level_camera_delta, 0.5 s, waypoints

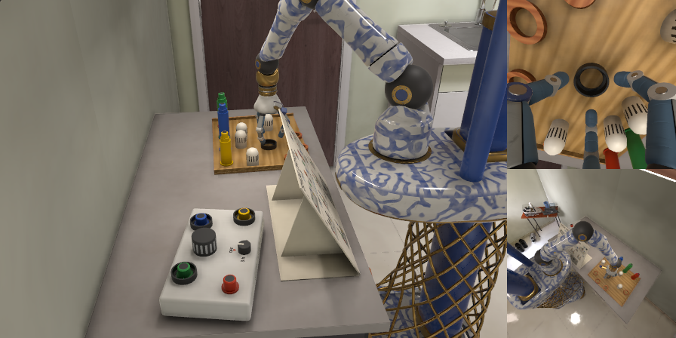R 30 698 1396, 0 100 -1, -100 0 -1, 65, tips 0 -41 146, 35 20 147, -35 20 146. Base. Camera 1552, -2 51 86, 100 3 0

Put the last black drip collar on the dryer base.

R499529500501501501501t500500500i501500500m500500500 B500500500
